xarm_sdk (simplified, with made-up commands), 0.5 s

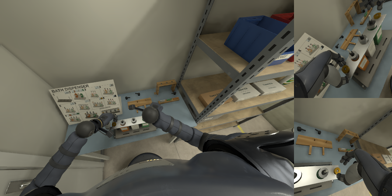R 391 -119 178, 0 1 -100, 83 -56 0, 35, tips 15 22 124, 24 72 125, 6 72 125, -10 40 66, -22 39 60. L 397 146 138, 0 0 -100, -86 51 0, 38, tips 15 -21 124, 24 -73 126, 7 -73 125, -10 -40 66, -21 -39 60. Base. Camera 120 -17 764, 56 -13 -82, -23 -97 0
right.set_servo_cartesian([391.3, -118.5, 177.8, -179.7, -0.2, 55.9])
right.set_gripper_position(306)
right.move_thumb(14.9, 22.4, 124.2)
right.move_index(23.5, 71.9, 125.3)
right.move_middle(6.4, 72.0, 125.1)
right.move_ring(-9.8, 40.3, 65.9)
right.move_little(-21.6, 38.6, 60.0)
left.set_servo_cartesian([396.7, 146.4, 138.5, -179.9, -0.2, -120.9])
left.set_gripper_position(334)
left.move_thumb(15.0, -20.7, 123.9)
left.move_index(23.5, -73.4, 125.5)
left.move_middle(6.6, -73.5, 125.0)
left.move_ring(-9.7, -39.9, 66.2)
left.move_little(-21.4, -38.8, 59.7)
base.move(0.0, 0.0, 0.0)

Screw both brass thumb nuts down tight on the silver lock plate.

right.set_servo_cartesian([388.8, -121.0, 175.7, -179.7, -0.2, 55.9])
right.set_gripper_position(336)
right.move_thumb(15.0, 20.2, 124.2)
right.move_index(23.5, 73.7, 125.2)
right.move_middle(6.3, 73.8, 125.1)
right.move_ring(-9.8, 40.4, 66.0)
right.move_little(-21.4, 38.6, 60.0)
left.set_servo_cartesian([394.9, 142.8, 138.4, -179.9, -0.2, -120.9])
left.set_gripper_position(336)
left.move_thumb(15.1, -20.5, 123.9)
left.move_index(23.5, -73.6, 125.5)
left.move_middle(6.5, -73.6, 125.0)
left.move_ring(-9.8, -39.9, 66.2)
left.move_little(-21.2, -38.8, 59.7)
